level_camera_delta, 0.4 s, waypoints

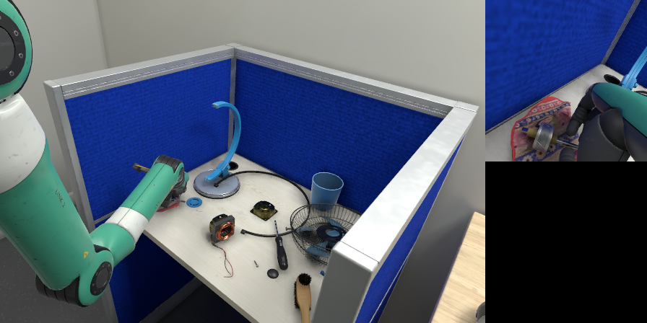R -205 736 896, -21 97 7, 32 0 95, 9, tips 24 37 133, 26 79 135, 8 54 94. Camera 751, 3 53 85, 100 -6 0

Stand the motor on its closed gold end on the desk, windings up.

R506463495502506502501t500500500i501499500m500500499
